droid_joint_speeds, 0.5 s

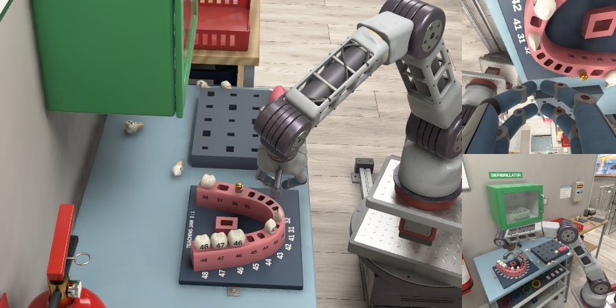R joints 20 28 77 -19 102 55, 763 -243 130, -51 -15 -85, 27 -96 1, 3, tips 18 -10 146, 18 10 146, -18 10 147, -18 -10 147. Torso joints 165. Base. Camera 1925 143 1100, -73 -31 -60, -41 91 3

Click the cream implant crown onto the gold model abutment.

[0.29, -0.40, 0.69, -0.20, -0.34, -0.23, 0.65, 0.000, -0.030, 0.000, 0.000, 0.032, 0.000, 0.000, 0.031, 0.000, 0.000, -0.032, 0.000, 0.000, 0.000, 0.000, 0.000]
